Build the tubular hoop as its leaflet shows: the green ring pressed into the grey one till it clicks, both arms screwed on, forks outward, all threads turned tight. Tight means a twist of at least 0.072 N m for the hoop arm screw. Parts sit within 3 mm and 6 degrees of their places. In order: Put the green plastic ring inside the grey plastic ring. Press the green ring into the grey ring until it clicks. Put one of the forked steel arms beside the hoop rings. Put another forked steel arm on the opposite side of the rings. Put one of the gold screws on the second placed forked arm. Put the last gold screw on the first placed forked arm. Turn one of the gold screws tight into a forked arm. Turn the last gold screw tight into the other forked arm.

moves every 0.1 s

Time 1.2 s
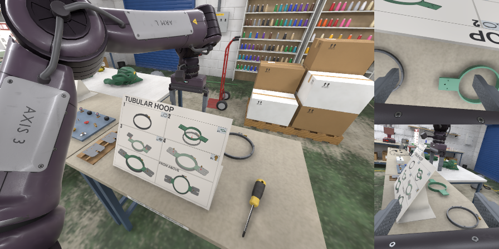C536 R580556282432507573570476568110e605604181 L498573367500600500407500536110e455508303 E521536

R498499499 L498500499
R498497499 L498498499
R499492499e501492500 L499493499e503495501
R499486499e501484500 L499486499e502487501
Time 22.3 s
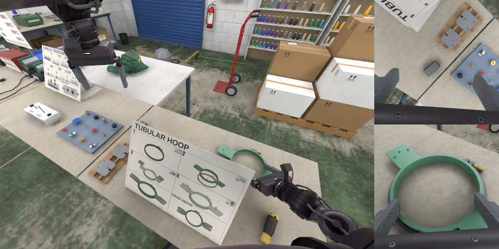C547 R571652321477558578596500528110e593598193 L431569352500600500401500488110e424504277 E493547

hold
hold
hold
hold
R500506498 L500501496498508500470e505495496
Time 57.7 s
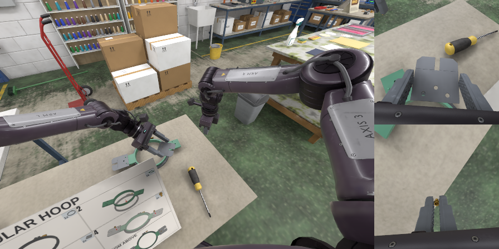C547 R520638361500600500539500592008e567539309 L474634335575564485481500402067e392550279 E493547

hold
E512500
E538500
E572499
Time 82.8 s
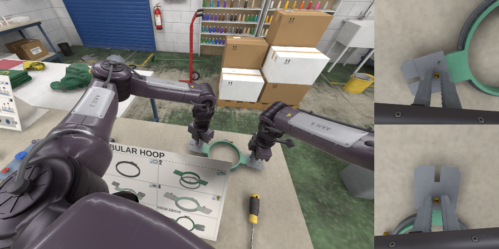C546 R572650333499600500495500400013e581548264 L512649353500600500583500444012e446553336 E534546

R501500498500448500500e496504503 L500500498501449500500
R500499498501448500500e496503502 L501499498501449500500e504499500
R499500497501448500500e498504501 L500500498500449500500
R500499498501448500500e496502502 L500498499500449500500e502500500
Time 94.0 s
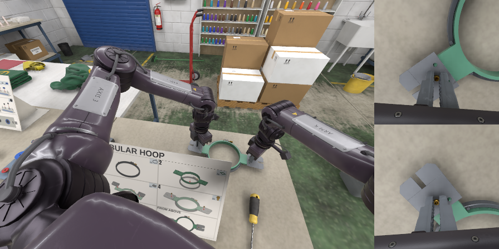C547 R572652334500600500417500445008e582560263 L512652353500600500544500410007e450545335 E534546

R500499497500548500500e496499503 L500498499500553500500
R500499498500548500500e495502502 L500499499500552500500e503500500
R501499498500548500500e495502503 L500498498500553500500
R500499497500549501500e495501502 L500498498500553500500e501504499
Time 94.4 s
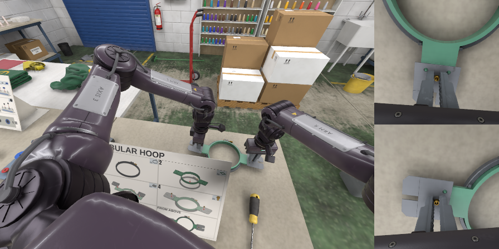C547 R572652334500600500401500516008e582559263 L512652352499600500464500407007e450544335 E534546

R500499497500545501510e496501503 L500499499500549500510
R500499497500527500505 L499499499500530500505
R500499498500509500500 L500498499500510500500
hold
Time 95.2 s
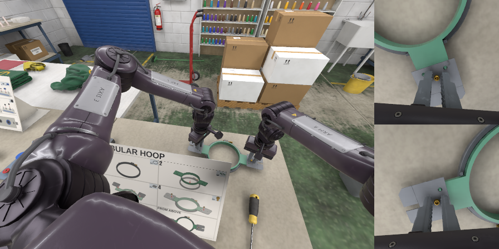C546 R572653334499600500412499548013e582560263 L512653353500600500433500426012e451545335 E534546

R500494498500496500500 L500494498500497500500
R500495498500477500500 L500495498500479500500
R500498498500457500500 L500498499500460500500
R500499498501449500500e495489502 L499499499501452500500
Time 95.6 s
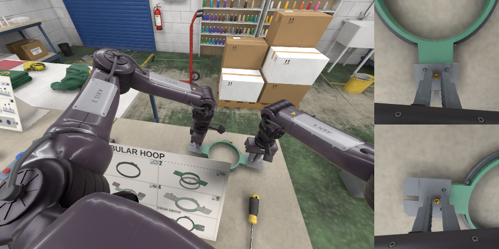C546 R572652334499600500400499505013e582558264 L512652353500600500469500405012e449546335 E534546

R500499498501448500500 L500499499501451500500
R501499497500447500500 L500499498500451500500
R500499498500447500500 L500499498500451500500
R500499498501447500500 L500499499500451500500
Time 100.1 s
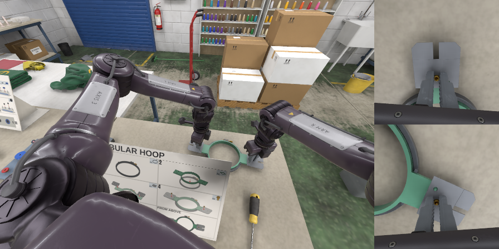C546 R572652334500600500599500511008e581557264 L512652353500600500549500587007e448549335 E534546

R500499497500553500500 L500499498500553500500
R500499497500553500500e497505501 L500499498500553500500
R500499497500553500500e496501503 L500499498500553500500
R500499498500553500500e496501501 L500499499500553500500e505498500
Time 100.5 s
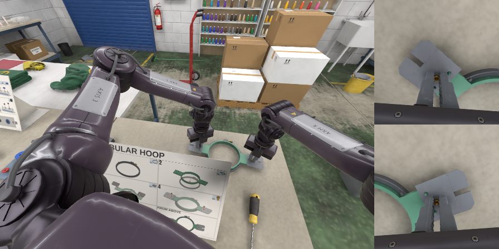C546 R572652334500600500576500435008e582560264 L512652352500600500597500523007e450544335 E534546

R500499498500553500500e496501502 L500499499500553500500e502504501
R500499498500553500500e496502502 L500499499500553500500
R500499498500553500500e495501502 L500499499500553500500e503502500
R500499497500553500500e496500504 L500499499500554500500
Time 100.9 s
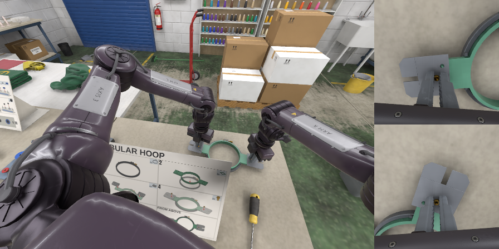C546 R572652334499600500504500400008e582560263 L512653353500600500583500444007e450545335 E534546

R500498497500553500500 L500499499500553500500e503502500
R500499497500553500500e496504503 L500499498500553500500
R500499498500553500500e493499504 L499498498500553500500e501504500
R500499498500553500500e494499505 L500499499500553500500
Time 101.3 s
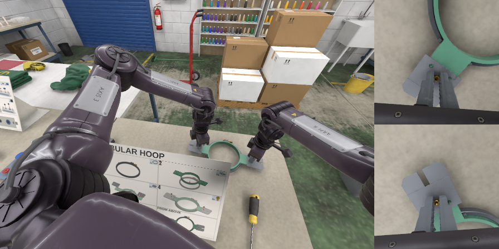C546 R572653334500600500429500429008e582560263 L512653353500600500515500401007e450545335 E534546

R500499498500553500500e495502503 L499499499500553500500e502504500
R500499498500553500500e495502502 L500498499500553500500
R500498497500550500510e496501501 L500499498500550500510e502502500
R501498497500531500505 L500498498500531500505
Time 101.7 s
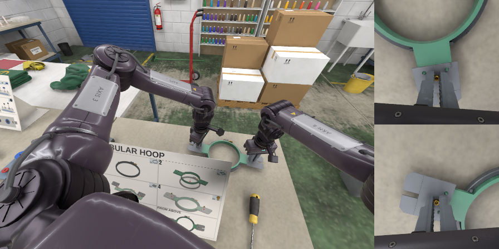C547 R572652334500600500400500501008e582559263 L512652353500600500440500420007e450544335 E534546

hold
hold
hold
hold
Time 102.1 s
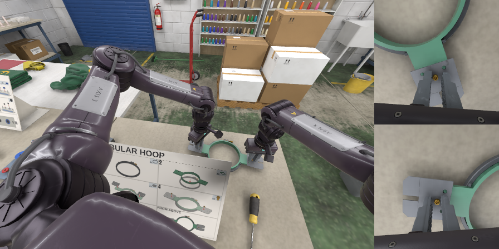C546 R572652334500600500401500510013e582559264 L512652353500600500433500426012e450545335 E534546

hold
R500497498 L501497499
R499494498500497500500 L500494499501497500500
R500495497500480501500e496492502 L500495498501479500500
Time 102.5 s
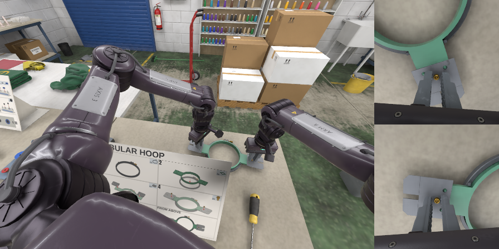C547 R572651334500600500400500508013e582559263 L512651353500600500435500424012e449544335 E534546

R500498497500461500500 L500498498500460500500
R500499498501453500500 L500499498500453500500
R500500498500452500500 L499499499500451500500
R501499498500453500500 L500499499500451500500
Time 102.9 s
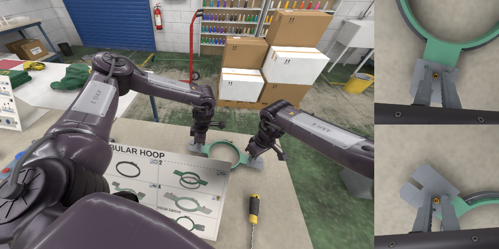C546 R572651334500600500417500445013e581554264 L512651353500600500497500400012e447548335 E534546

R500499498500453500500 L500499498500451500500
R500499498501452500500e494487503 L500499498501451500500
R500499498501452500500e494493502 L500499499501451500500
R501498497500453500500e496500502 L500499499500451500500
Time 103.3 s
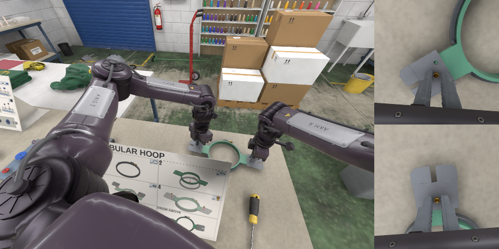C546 R572651334500600500476500403013e580549265 L512651353500600500566501425012e446553336 E534546

R501499497500453500500e495501502 L501499498500451500500
R500499499500452500500e497503503 L500499498500451500500
R500500498500452500500e497506502 L500500499500451500500e504501501
R500500498500453500500e499504502 L500499499500452500500
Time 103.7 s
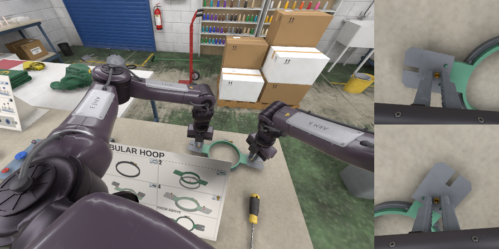C547 R572650334500600500547500412013e580549265 L512651353500600500600500492012e445555335 E534546

R500498498501452500500e497501501 L501498499501452500500e504502500
R500499498501452500500e498501501 L499499498501451500500e503499501
R500499498500452500500e496501503 L500499498500451500500
R500500497500452500500e496503502 L500499498500450500500e504502500
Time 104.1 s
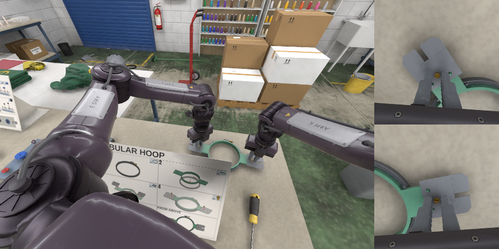C546 R572651334500600500594500467013e580549265 L512651353500600500578500562012e445555336 E534546

R500500498500453500500e497504502 L500499499500451500500e505499500
R501499498500453500500e496504502 L500499499500451500500
R501498498500452500500e497502502 L500499499500451500500e503503500
R500500497500452500500e497502502 L500500498500451500500e504500500
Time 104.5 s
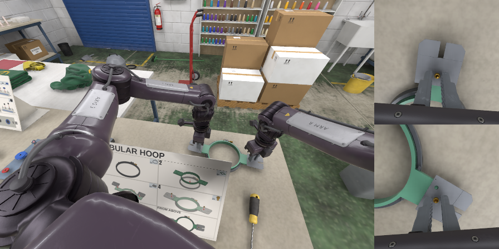C546 R572651334500600500592500539013e580549265 L512651353500600500514500599012e445555336 E534546

R500499498500455500500e497504502 L500499498501455500500
R500499498500473500500 L500498498500472500500
R500500498500491500500
L500499499500499500500
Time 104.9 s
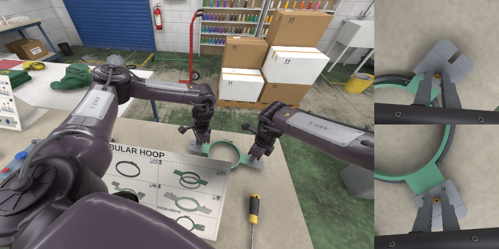C546 R572650334500600500567500574013e579549265 L512651353500600500470500595012e445556336 E534546

hold
hold
R500502497 L501502499
R500504498500500501487 L501505500500500500487
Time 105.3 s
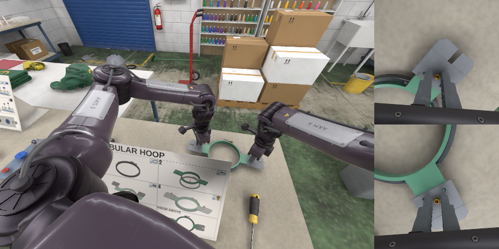C546 R572651334500600500567500574013e579549265 L512652353500600500470500595012e445556336 E534546

R500503498
hold
R500499498
hold
hold
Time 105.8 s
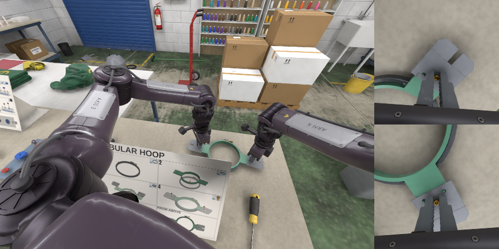C547 R572652334499600500567501574008e579550265 L512652353500600500470500595007e445556335 E534546

R500499498501504500500 L500499498501504500500
R500499498501523500500 L500499498501522500500
R500499498500543500500 L500499498500541501500e507491502
R501499498500552500500 L500499498500550501500
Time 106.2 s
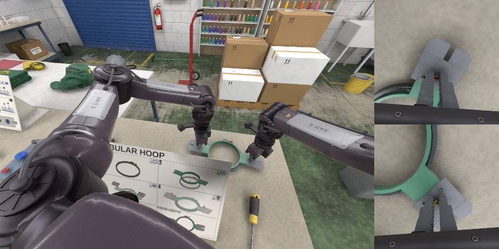C546 R572652334499600500588500547008e581552264 L512652353500600500503500600007e446554336 E534546

R501499498500553500500 L500499499500552500500
R500499498500552500500 L500499499500551500500
R500499497499552500500 L499499499500551500500e507490500
R500499497499553501500 L500499499500551500500
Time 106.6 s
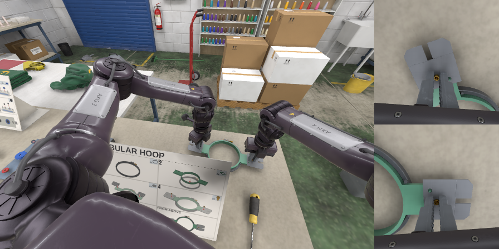C546 R572652334500600500595500468008e582558264 L512653353500600500574500568007e447551336 E534546

R500499497500553500500e497507502 L500499499500551500500
R500499497500552500500e497501503 L500499498500551500500
R500499498500553500500 L500499498500552500500
R500499498500553500500e496503503 L500499498500552501500
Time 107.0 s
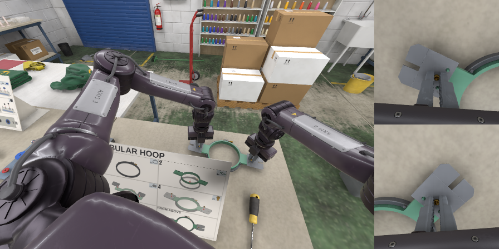C546 R572652334499600500541501409008e582560263 L512653353500600500600500495007e449546335 E534546

R500499498500553500500e495497504 L500499498500551501500e506498500
R500499498500552500500 L500499499500551500500
R499499498499553500500e494503502 L500499499500552500500e503500501
R500499497499553501500e495501502 L500499499500552500500
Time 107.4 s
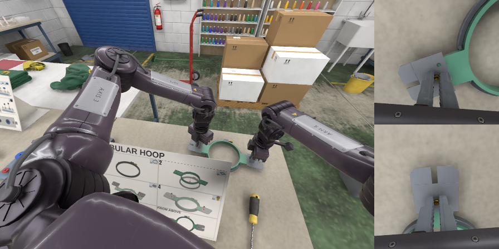C546 R572652334499600500461500408008e582560263 L512653353499600500566501425007e450545335 E534546

R500499498500552500500e496501502 L500499498500551500500e502504501
R500499498500553500500e496502502 L500499498500551500500
R500498498500553500500e496501502 L500499499500551500500e502503501
R500498497500553500500e496499503 L500499499500551500500
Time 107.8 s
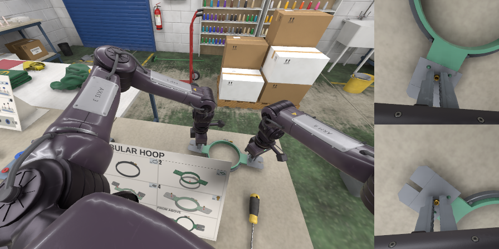C546 R572652334500600500406500465008e582560263 L512653353500600501493501400007e450545335 E534546

R499499498500553501500e495501501 L500499499500552500500e504500499
R500499498500553501500e496502503 L500499498500552500500
R500499497500549501510e497502503 L500499498500547501510
R500499497500530500505 L500499499500529501505e507498500
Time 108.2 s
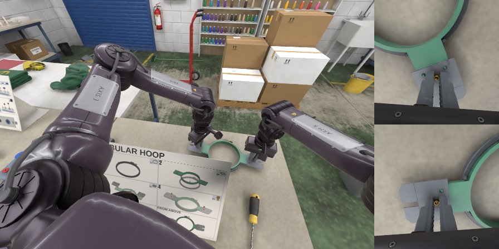C547 R572653334499600500409499542008e582560263 L512653353500600501425500434007e451543335 E534546

R500499497500510500500 L500499499500510500500
hold
hold
R500499498 L500499498
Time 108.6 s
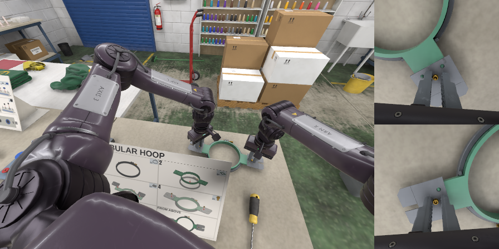C546 R572652334499600500413499550013e582560263 L512653353500600501419500441012e451543335 E534546

L501498498
R500496498 L500496498
R500494498500496500500 L500494499500496500500
R500495497500477500500 L500495498500478500500
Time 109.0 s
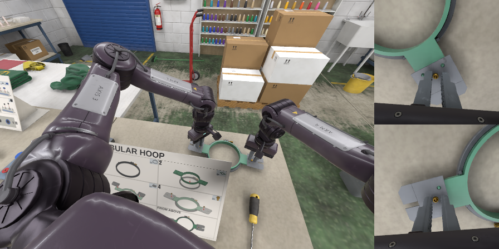C546 R572651334499600500410499543013e582559263 L512651353500600501424500435012e451543335 E534546

R500498497500457500500e494490503 L500498498500459500500
R500499498501449500500 L500499499500451500500
R500499498501447500500 L500499499500449500500
R501499498500447500500 L500499499500449500500
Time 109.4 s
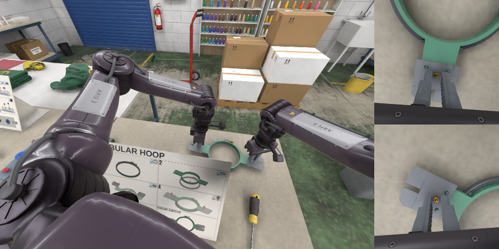C546 R572651334499600500406499467013e582554264 L512651353500600500489500401012e448547335 E534546

R500499498500447500500e492489505 L500499498501449500500
R500499498501448500500 L500499498501449500500
R500499497501447500500e494495502 L500499498500449500500e501508501
R500499498500447500500e496501503 L500499499500449500500
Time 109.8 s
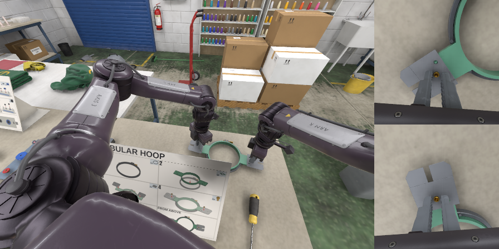C546 R572652334499600500460500408013e580551264 L512652353500600500563500422012e447553336 E534546

R501500498501447500500e497503501 L500500499501450500500e501508500
R500500498501447500500e497504501 L500500498501450500500
R501497499501447500500e496502502 L501497499501449500500
R500500497500447500500e496503503 L499500498500449500500
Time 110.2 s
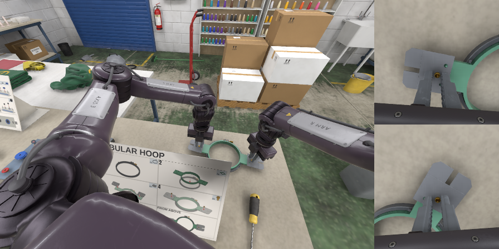C546 R572650334499600500540501408013e580549264 L512651353499600500599501489012e446554336 E534546

R500500497500447500500e496501503 L500500499500449500500e504502501
R500499498501448500500e498502501 L500499499500449500500
R500499498501447500500e499505501 L501498498501449500500e504500501
R500499498501447500500e496503502 L500499497501450500500e503498501
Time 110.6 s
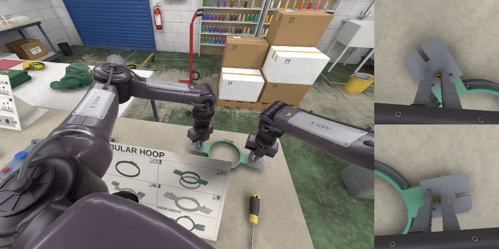C547 R572650334499600500594501467013e580549264 L512651353499600500578500563012e446555335 E534546

R501499498501447500500e496501502 L501498499501450500500
R500500498501447500500e496504502 L499500499500449500500e503499500
R500499498500447500500e498505502 L499499499500449499500
R500499498500447500500e495503503 L501498499500449500500e504502501
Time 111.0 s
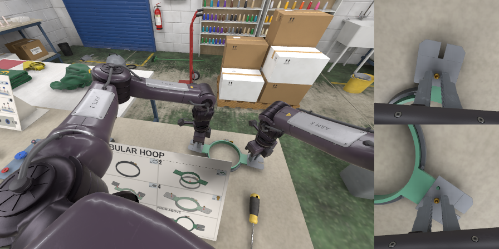C546 R572650334499600500589501546013e580549264 L512650353500600500511500599012e445555336 E534546

R500499498501447500500e495502502 L500500498500449500500e504499502
R500499498501447500500e496501502 L500499498501449500500
R500500497501447500500e495501502 L500499498500449500500e502501501
R500499498501447500500 L500499498500449500500e504498500
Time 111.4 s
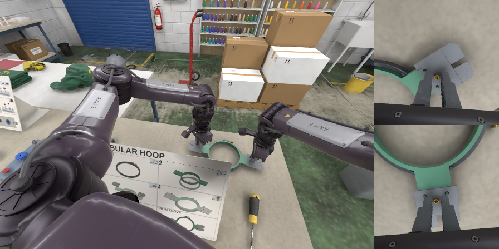C546 R572651334499600500526500596013e580548265 L512651353500600500436500577012e445556336 E534546

R500499498500451500500 L500499499500453500500
R500499498500470500500 L500499499500471500500
R500498499500490500500
R501499498
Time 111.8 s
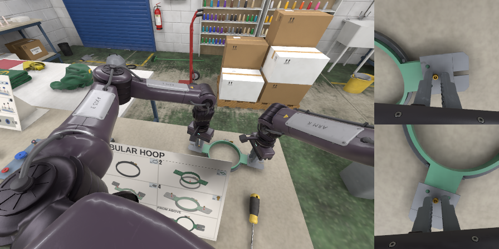C546 R572650334499600500489500599013e578545265 L512651353499600500413499550012e446556336 E534546

hold
hold
hold
R500503497 L501501498
R500505497501500499487 L502504498500500499487
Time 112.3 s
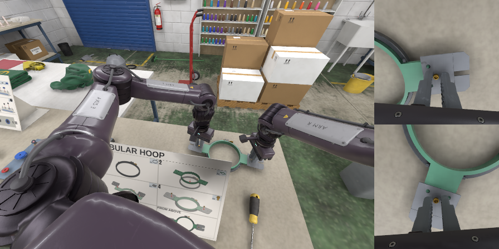C546 R572651334499600500490500599013e578545265 L512651353499600500414499550012e446556336 E534546

R501504498
hold
hold
hold
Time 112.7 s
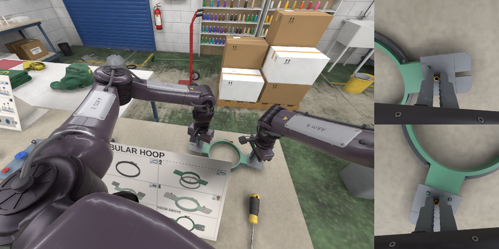C546 R572652334500600501490500599008e578546265 L512652353500600500414500550007e446556336 E534546

hold
R500499498500503500500 L500499499501504500500
R500499498500522501500 L500499499501523500500
R500499498500543501500 L500499498500543500500e506492500
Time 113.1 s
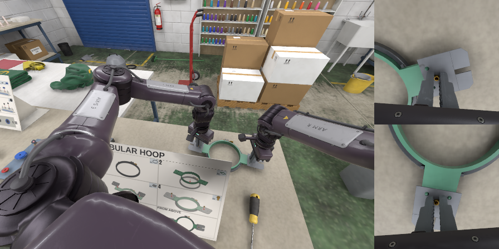C546 R572652334500600500514500599008e579547265 L512652353500600500429500570007e446556336 E534546

R500499498500552500500 L501499498500551500500
R500499498500553500500 L501499499500553500500
R500499498500553500500 L501499498500553500500e509492500
R499499498500553500500 L500499498501553500500
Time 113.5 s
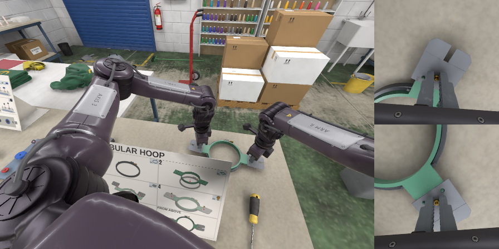C546 R572652334500600500582500557008e581553264 L512652353500600500502500600007e447551336 E534546

R499499498500553501500 L500499498501553500500
R499499498501553501500 L500499499500553500500e508491500
R499499498500553500500 L501499499500554500500
R500499498500553500500 L501499498500553500500e511488499
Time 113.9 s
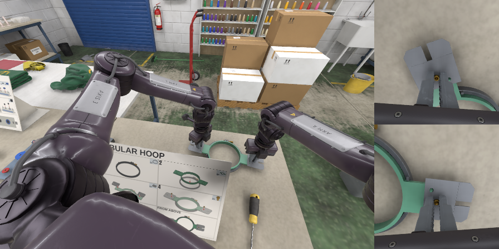C546 R572652334500600500598500479008e582559264 L512653353500600500575500566007e449548336 E534546

R499499498500553500500e496505501 L500499498500553500500
R499499498500553500500e495499503 L500499498500553500500e504498501
R499499498500553500500e495501502 L500499498500553500500
R499499498501553500500e497502502 L500499499500553500500e503502500
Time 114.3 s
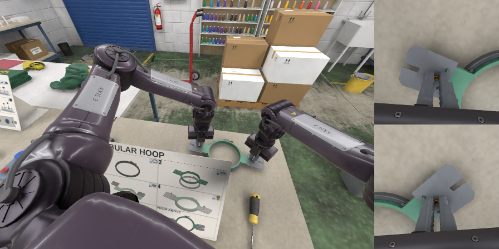C546 R572651334500600500551500414008e582558263 L512651353500600500600500490007e451543335 E534546

R499499498501553500500e497502501 L500499499501553500500
R500499498500553501500e496502502 L501499499501553500500e502501501
R500499498500553501500e495502502 L500499498500554500500
R499499498500553500500e496500502 L500499498500554500500e502505502
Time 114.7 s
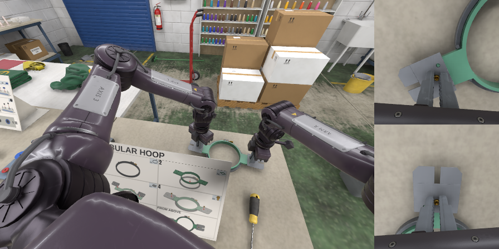C546 R572652334500600500472500404008e582560263 L512653353500600500560500420007e451544335 E534546

R499499498500553500500e495501501 L500499499500553500500
R499499498500553500500e496502501 L500499499500553500500e503501501
R500499498500553500500e496501502 L501499498500553500500e502504502
R500499498500554501500 L501499498500553500500e501504501
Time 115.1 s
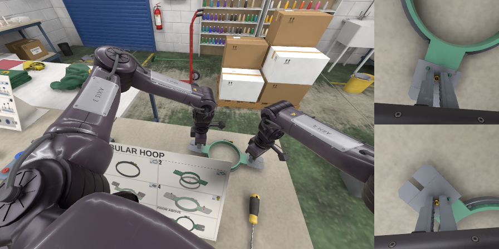C547 R572652334500600500410500455008e582559263 L512653353500600500482500402007e450545335 E534546

R500499498501554500500e497503501 L501499499500553500500e503502500
R500499497501549500510e497499502 L500498499500549500510e504502499
R500499498500530501505 L500498498500531500505
R500499498500510501500 L500499498
